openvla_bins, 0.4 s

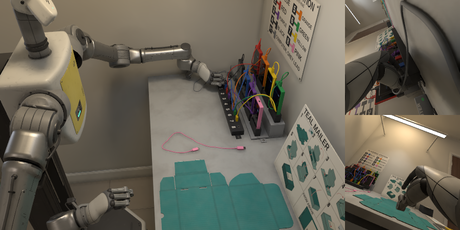R -140 277 1110, 83 6 55, 43 -70 -57, 9, tips 17 33 122, 18 68 124, 7 47 81, -11 44 71. L 267 -178 1695, 97 12 23, -11 -61 79, 0, tips 18 -41 122, 19 -64 123, 7 -49 67, -11 -47 60. Base. Camera 1025, -4 -76 -65

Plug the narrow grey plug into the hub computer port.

128 128 128 128 128 128 22 128 128 128 128 128 128 128 128 128 128 128 128 125 131 131 128 128 128 0 127 128 129 128 128 128 128 128 128 128 128 128 128 128 128
